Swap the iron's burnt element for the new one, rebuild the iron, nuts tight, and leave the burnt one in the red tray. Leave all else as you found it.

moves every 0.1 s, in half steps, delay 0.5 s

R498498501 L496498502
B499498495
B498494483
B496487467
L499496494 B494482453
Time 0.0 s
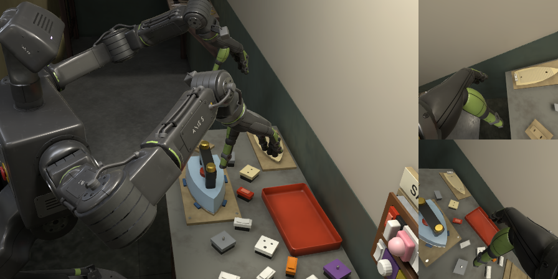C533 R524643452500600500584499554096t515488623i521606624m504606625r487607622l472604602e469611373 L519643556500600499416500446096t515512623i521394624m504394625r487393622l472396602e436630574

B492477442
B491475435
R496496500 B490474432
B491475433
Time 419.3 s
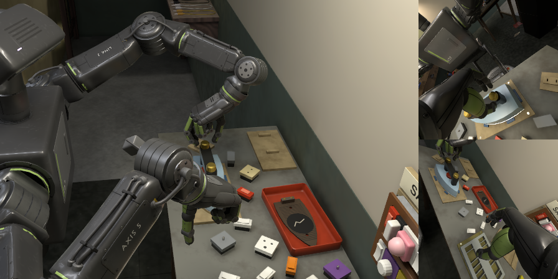C533 R503643398500600500572500569068t515505625i524588626m506588626r490540566l479539559e445626326 L502661496502600499595499531036t515479624i524427625m506428625r490459559l478459554e463606539

L498498501498402501500l500500502e432488558
L496498502500402500500
L496498502500402500500
L498498501499406498500l501501501e439456520
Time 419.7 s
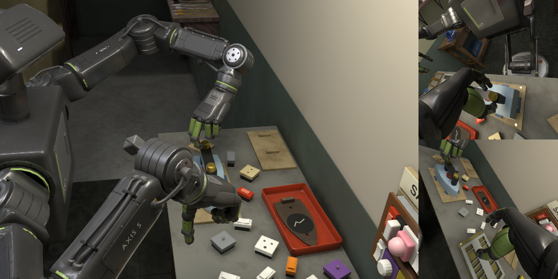C533 R503643398500600500572500569068t515505625i524588626m506588626r490540566l479539559e445626326 L502661497502600500549499587037t515479624i524427625m506427625r490460565l478460557e454615558

L498498501499410498500
L497496499497416499500e455426483
L499496498497422499500
L499496498500426500500
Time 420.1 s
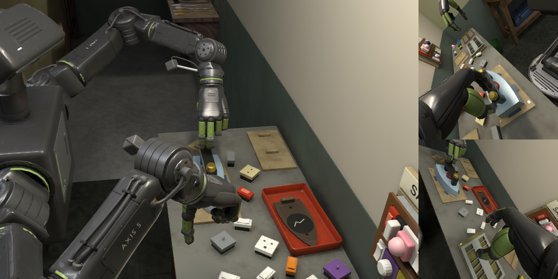C533 R503643398500600500572500569068t515505625i524588626m506588626r490540566l479539559e445626326 L502661498501600501476500597037t515479624i524427625m506427625r490460566l478460559e440611568

L498498501500428500500e480406424
L498498501500430500500e490428428
L498498501500426500500e509462450
L501498502498422501500e528492470
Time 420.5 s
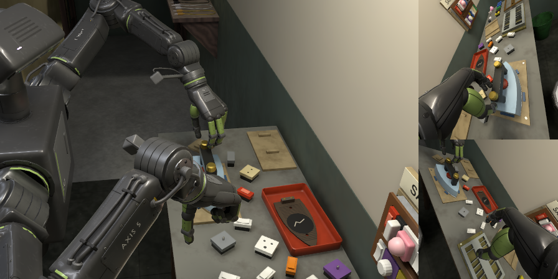C533 R503643398500600500572500569068t515505625i524588626m506588626r490540566l479539559e445626326 L502661498502600500428501569037t515479624i524427625m506427625r490460566l479461560e432600568

L503498501497416499500e548508475
L503500501499408498500e564522472
L502498499500402500500e570518456
L500498500498402501500
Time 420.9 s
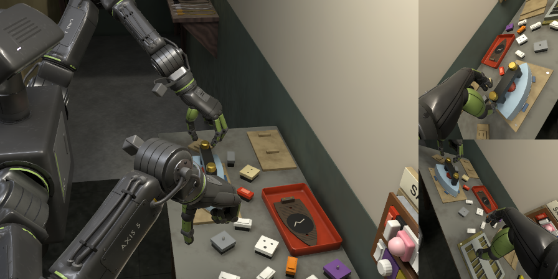C533 R503643398500600500572499569068t515505625i524588626m506588626r490540566l479539559e445626326 L502660497502600501401502515037t515479624i524427625m506427625r490460566l479461560e428581552

L497500499498402501500
L497500499500402500500
L498500501500402500500e554522444
L499500503498402501500e558544468
